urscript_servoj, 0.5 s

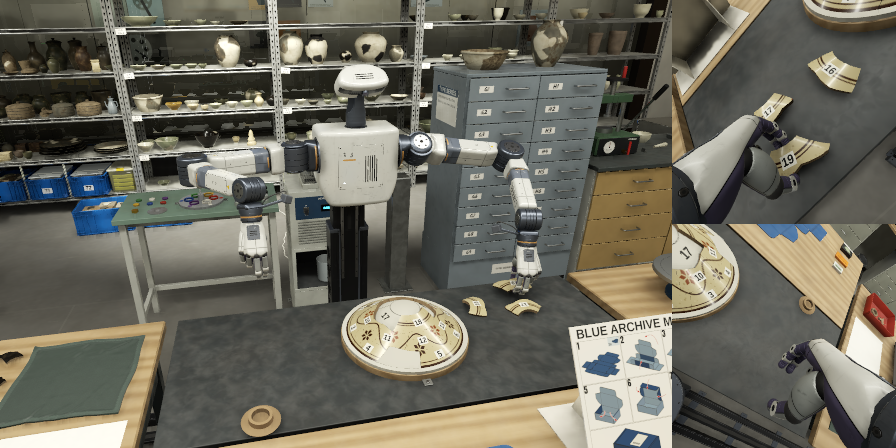R joints 90 80 -88 116 81 -78 37, 452 -370 213, -35 -1 -94, 94 0 -35, 49, tips 15 15 124, 24 79 125, 6 79 125, -10 40 66, -22 39 59. L joints 44 83 -68 100 81 -48 5, 435 460 37, -32 3 -95, -92 21 31, 43, tips 15 -17 124, 23 -74 125, 7 -76 125, -9 -40 62, -21 -39 56. Torso joints 770. Base. Camera 1644 -368 849, -90 17 -40, 19 98 -2
servoj([1.5763, 1.3907, -1.5397, 2.0177, 1.4105, -1.3696, 0.6387]) # right
rq_move(125) # right
set_thumb([0.015, 0.015, 0.124]) # right
set_index([0.024, 0.079, 0.125]) # right
set_middle([0.006, 0.079, 0.125]) # right
set_ring([-0.010, 0.040, 0.066]) # right
set_little([-0.022, 0.039, 0.059]) # right
servoj([0.7645, 1.4499, -1.1932, 1.7377, 1.4148, -0.8416, 0.0895]) # left
rq_move(140) # left
set_thumb([0.015, -0.017, 0.124]) # left
set_index([0.023, -0.074, 0.125]) # left
set_middle([0.007, -0.076, 0.125]) # left
set_ring([-0.009, -0.040, 0.062]) # left
set_little([-0.021, -0.039, 0.056]) # left
set_torso([0.770])
set_base([0.000, 0.000, 0.0000])

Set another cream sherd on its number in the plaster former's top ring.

rq_move(126) # right
set_ring([-0.010, 0.040, 0.065]) # right
set_little([-0.022, 0.040, 0.059]) # right
servoj([0.8275, 1.4095, -1.1048, 1.9390, 1.3795, -0.8495, 0.0726]) # left
rq_move(180) # left
set_thumb([0.016, -0.028, 0.123]) # left
set_index([0.023, -0.068, 0.124]) # left
set_middle([0.006, -0.068, 0.123]) # left
set_ring([-0.010, -0.041, 0.057]) # left
set_little([-0.021, -0.040, 0.053]) # left
set_base([0.000, 0.000, -0.0002])
